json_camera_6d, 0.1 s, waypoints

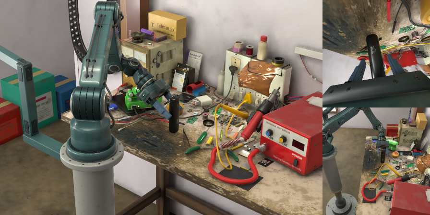R 42 14 1880, 68 72 -14, 55 -37 75, 62. Camera 940, 1 -89 -45
{"arm": {"position": [0.042, 0.014, 1.880], "rotation": [-0.486, 0.584, 0.650, 0.554, -0.369, 0.746], "gripper": 0.062}}

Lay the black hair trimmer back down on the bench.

{"arm": {"position": [0.042, 0.014, 1.880], "rotation": [-0.489, 0.579, 0.652, 0.553, -0.372, 0.745], "gripper": 0.022}}
